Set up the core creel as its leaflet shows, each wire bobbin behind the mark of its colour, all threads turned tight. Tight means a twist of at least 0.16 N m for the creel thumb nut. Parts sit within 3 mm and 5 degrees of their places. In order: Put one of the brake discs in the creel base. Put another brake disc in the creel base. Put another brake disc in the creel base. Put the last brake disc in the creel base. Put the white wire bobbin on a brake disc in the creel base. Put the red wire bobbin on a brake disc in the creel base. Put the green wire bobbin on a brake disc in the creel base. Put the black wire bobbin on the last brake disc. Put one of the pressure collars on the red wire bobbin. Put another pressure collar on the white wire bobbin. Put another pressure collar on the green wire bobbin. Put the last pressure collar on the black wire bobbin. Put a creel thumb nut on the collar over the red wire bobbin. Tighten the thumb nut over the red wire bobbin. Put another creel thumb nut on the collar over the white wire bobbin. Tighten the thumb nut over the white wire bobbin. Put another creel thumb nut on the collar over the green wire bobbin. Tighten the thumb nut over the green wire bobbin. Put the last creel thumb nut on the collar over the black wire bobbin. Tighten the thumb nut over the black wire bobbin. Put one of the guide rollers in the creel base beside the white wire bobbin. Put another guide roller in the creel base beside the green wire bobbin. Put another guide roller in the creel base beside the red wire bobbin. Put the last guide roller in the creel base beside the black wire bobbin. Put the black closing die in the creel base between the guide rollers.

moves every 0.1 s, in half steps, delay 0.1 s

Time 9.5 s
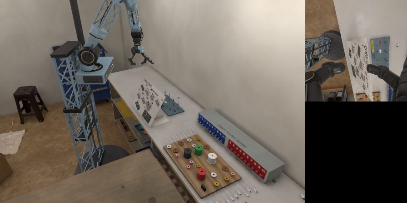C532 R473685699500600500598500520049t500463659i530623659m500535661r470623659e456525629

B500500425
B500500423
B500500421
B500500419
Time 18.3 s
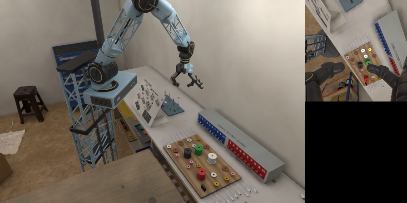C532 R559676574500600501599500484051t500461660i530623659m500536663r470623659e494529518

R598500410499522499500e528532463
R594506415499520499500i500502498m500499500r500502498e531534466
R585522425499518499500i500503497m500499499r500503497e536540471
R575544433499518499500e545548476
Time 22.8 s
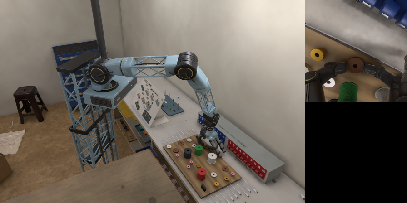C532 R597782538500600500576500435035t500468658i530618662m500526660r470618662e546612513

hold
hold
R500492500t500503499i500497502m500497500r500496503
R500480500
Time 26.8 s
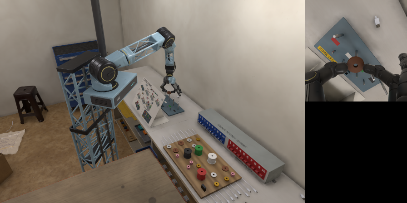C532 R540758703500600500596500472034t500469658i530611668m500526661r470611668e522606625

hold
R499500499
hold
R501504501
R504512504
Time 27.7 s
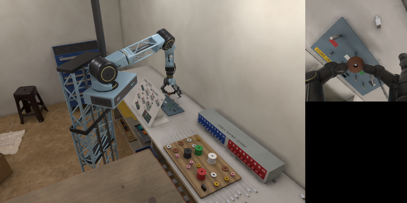C532 R540763703500600500596500473034t500469658i530611668m500526660r470611668e522611627

R499556499
R500562500
R499560499
R499554499
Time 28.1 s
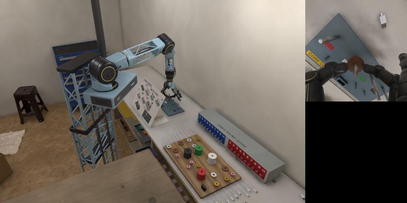C532 R540775703500600500596500473034t500469658i530611668m500526660r470611668e522621629

R499538499
R499522499
R500508500
Rt500501500m500497499
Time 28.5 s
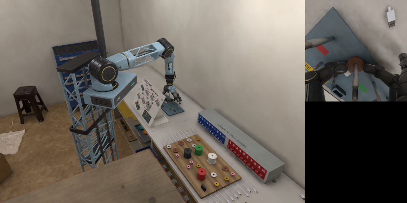C532 R540782703500600500596500473034t500469658i530611668m500526660r470611668e521626630

Rm500499500
Rt500499500m500501500
hold
Rm500502500
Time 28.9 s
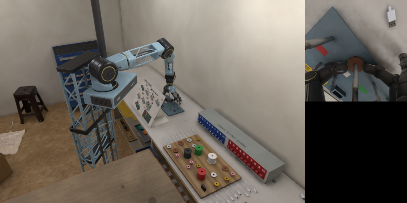C532 R540782703500600500596500473035t500469658i530611668m500526660r470611668e521626630

Rt500497500i500503498m500504500r500503498
Rt500495500i500508494m500506500r500508494
Rt500496500i500510492r500510492
Rt500498500i500509493r500509492
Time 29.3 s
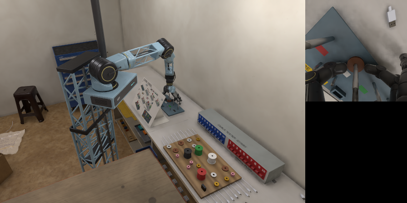C532 R540782703500600500596500473043t500465658i530616664m500531660r470616664e521626630

Ri500507495r500507495
R500498497
Rr500503498
hold
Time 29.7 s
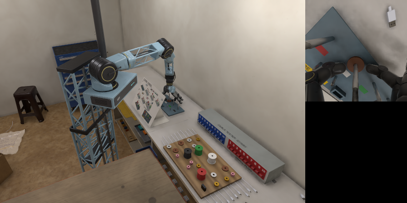C532 R540782703500600500596500473046t500464658i530624657m500533660r470624657e521626630

hold
R500488500t500499501i500500499m500502501
R500474500
R500448500i500501499m500502500e509462487
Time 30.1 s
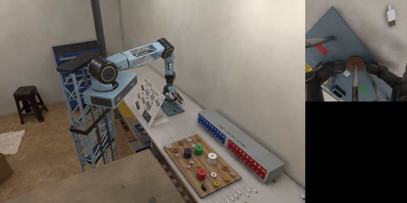C532 R540781703500600500596500473047t500464658i530623658m500534661r470625657e521623629

R500426500e510442480
R501408499e507428480
R501402499e502422480
R502412489e501426477
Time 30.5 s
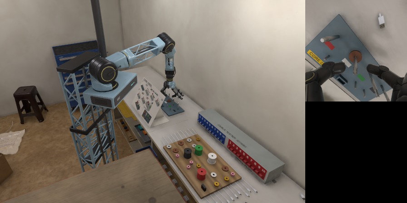C532 R540765703501600500596499472049t500463659i530625657m500535661r470625657e523609625

R508430473
R519446439499496501500
R527456409499492501500
R534466386499484501500
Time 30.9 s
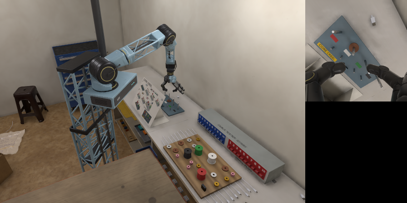C532 R543751695501600500597499474049t500463659i530625657m500535661r470625657e525595616

R536474375500476503500e541454405
R536480372500466503500e543462397
R536484369499458501500t500500499m500499499e540468394
R533486369499454501500
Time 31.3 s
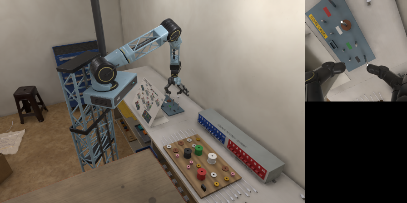C532 R550746669501600501600500494049t500463659i530625657m500535661r470625657e533585596

R530488369499452501500
R527490367500452500500
R523490365500452500500e520478387
R516490364499452501500
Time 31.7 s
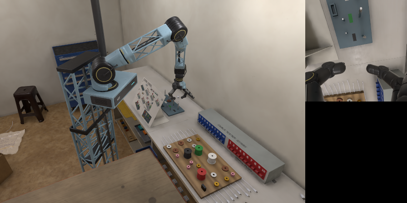C532 R557743641501600500596499530048t500463658i530625657m500534660r470625657e538579574

R510494365499452501500
R500496367499454501500e504480394
R493498366499454501500
R489502365500452500500
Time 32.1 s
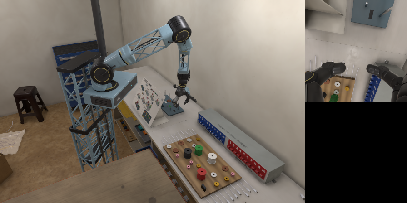C532 R558742613501600500579500561048t500463658i530625657m500534660r470625657e539575551

R489506365500452500500e490488400
R485510366499452501500
R486514365499454501500
R485518366500458500500e484500406
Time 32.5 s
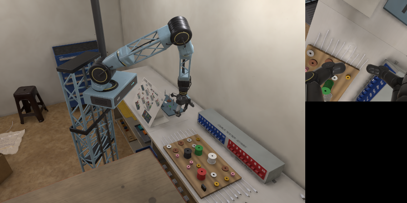C532 R556744584500600500553500585048t500463658i530625657m500534660r470625657e536572531

R484524371500462500500
R486540380499470501500
R488560396499480501500
R491584425e521562468
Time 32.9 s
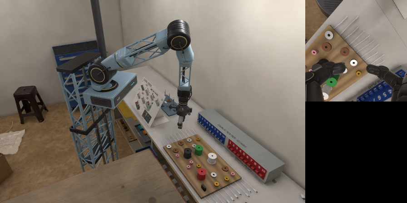C532 R553751558500600500529500596048t500463658i530625657m500534660r470625657e535577515

R496596454500498500500e530580481
R497592479e531584490
R500578494499500499500
R500556500
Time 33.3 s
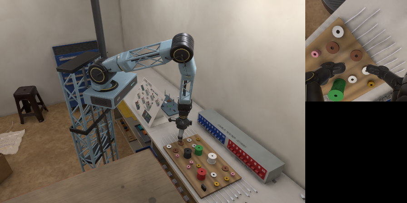C532 R552770549499600501527500596048t500463658i530625657m500534660r470625657e541593512

R499534501
R500514500
hold
hold
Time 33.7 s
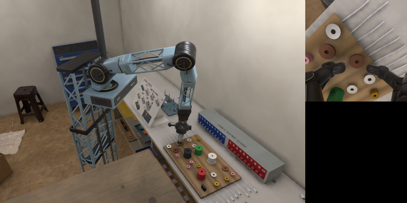C532 R551776549500600500527500596048t500463658i530625657m500534660r470625657e542598512

hold
R501506501
R503512503
R502520504
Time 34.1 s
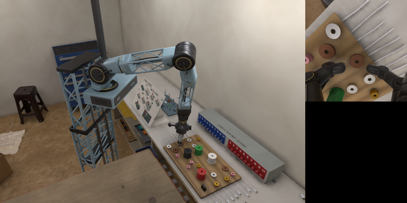C532 R552777549500600500527500596048t500463658i530625657m500534660r470625657e542599512

R502526504
R501522501
R503514500
R500506500
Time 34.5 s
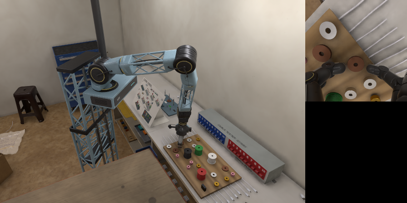C532 R552781550500600500527500596048t500463658i530625657m500534660r470625657e544603512

hold
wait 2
Rt500503500m500497500
Rt500504500m500495500
hold
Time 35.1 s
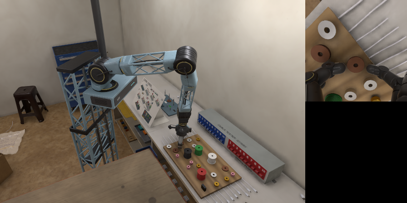C532 R552782550500600500527500596045t500464658i530625657m500533660r470625657e544604512

Rt500503500m500495500
Rt500505500m500495500
Rt500505500m500495500
Rt500505500m500495500
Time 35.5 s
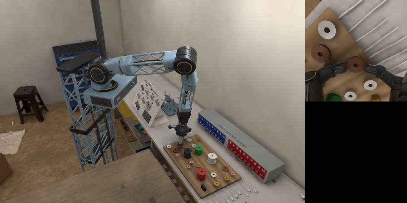C532 R552782550500600500527500596036t500469658i530625657m500528660r470625657e544604512

Rt500501499i500498502m500497499r500499501
Ri500493506r500496503
Ri500493506r500494505
Ri500493506r500495504
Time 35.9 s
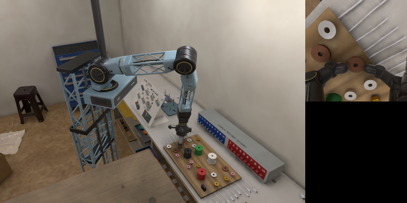C532 R552782550500600500527500596035t500468658i530620661m500527660r470621660e544604512

Ri500494505r500493506
hold
R499496499i500499501r500496503
R499488499r500501499
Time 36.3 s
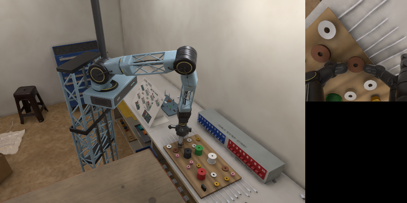C532 R552782550500600500527500596035t500468658i530615666m500527660r470615666e544604512

R500468500i500502498
R500446500
R501422501
R500402506
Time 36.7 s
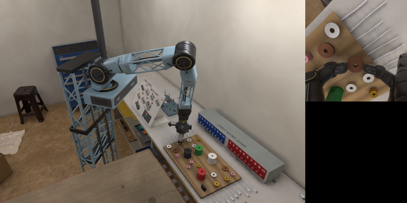C532 R552771550500600500527500596035t500468658i530612667m500527660r470613667e541593513

R507398522e468404515
R513408546e473424516
R521428572e485452526
R530448602e501478541
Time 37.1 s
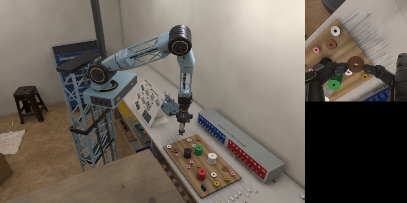C532 R555752558501600500527500596035t500468658i530611668m500527660r470613666e536576518

R534470621e515502553
R536486628e524520564
R532496630e526528571
R525498632e524530575
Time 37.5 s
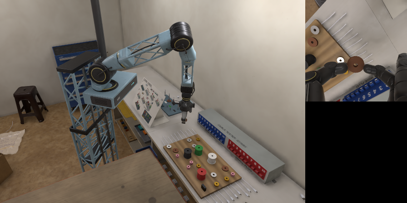C532 R562748585500600500527500596035t500468658i530611668m500527660r470613666e540579531

R515500634501498499500e521528582
R507500634e518528585
R500500636e512524589
R491500634e508526593
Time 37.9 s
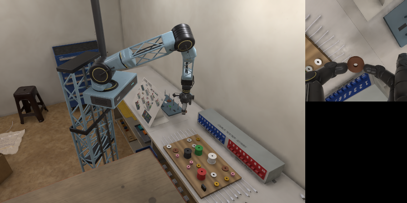C532 R564748613500600500526500596035t500468658i530611668m500527660r470613666e543585548

R484500633e504526592
R478498633e501526592
R471498632e497526594
R470500631500498500500
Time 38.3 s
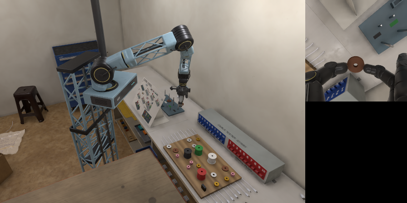C532 R559748641500600500526500596035t500468658i530611668m500527660r470613666e544591568

R465502630
R464498631
R461498628e480530592
R459500627e478534588
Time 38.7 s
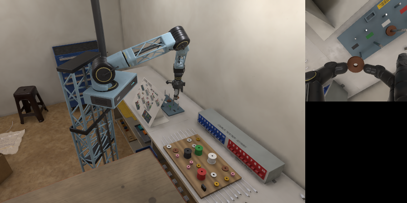C532 R552748669499600499526501597035t500468658i530611668m500527660r470613666e540597588

R457500627e474536589
R454500627e469538593
R450500626e464540591
R449502623
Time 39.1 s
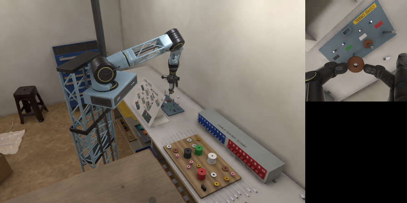C532 R542748696499600499526501597035t500468658i530611668m500527660r470613666e534606607

R451508619
R453516611
R461526589
R474536560
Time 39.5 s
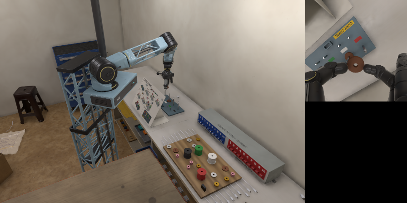C532 R532751719499600499526501597035t500468658i530611668m500527660r470613666e525616625

R486540531e485544526
R495534512
R501520501
R501506499
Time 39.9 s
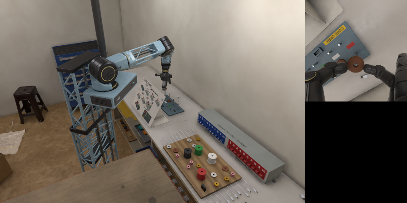C532 R531758723500600500526500597035t500468658i530611668m500527660r470613666e522623629

hold
hold
hold
R503506500
R506512500
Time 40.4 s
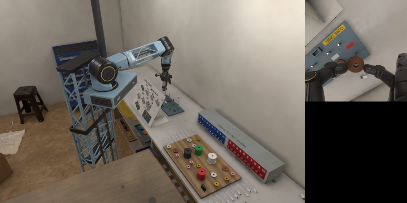C532 R531758723500600500526500597035t500468658i530611668m500527660r470613666e522623628

R506520500
R501526499
R499538499
R500546500
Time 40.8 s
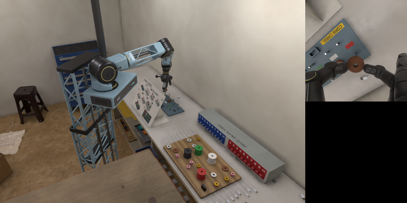C532 R531763723500600500526500597035t500468658i530611668m500527660r470613666e522628629

R500558500
R500562500e491552510
R499560499e492552506
R499552499e492546506
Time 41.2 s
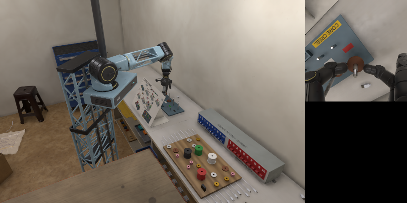C532 R532775723500600500526500597035t500468658i530611668m500527660r470613666e520638631

R499536499
R499522499
Rt500502500m500496499
Ri500504497m500497499r500502498
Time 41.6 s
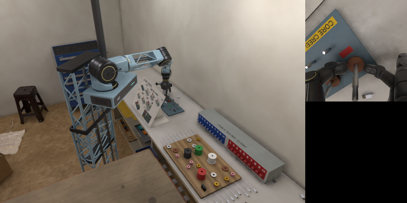C532 R531782723500600500526500597036t500468658i530611668m500527660r470613666e518643632

R500500500t500501500i500502499m500499500r500501499
R500500500500498500500t500499500i500501500m500501500r500501500
hold
Rt500498500m500502500
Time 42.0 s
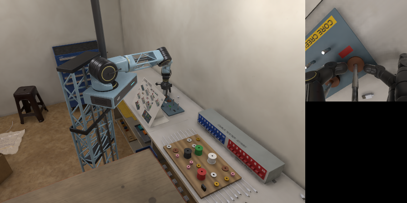C532 R532782723500600500525500597036t500468658i530612667m500527660r470612668e518643632

Rt500497500i500504497m500504500r500505496
Rt500496500i500508494m500505500r500507495
Rt500497500i500510492r500508493
Ri500506495r500507494
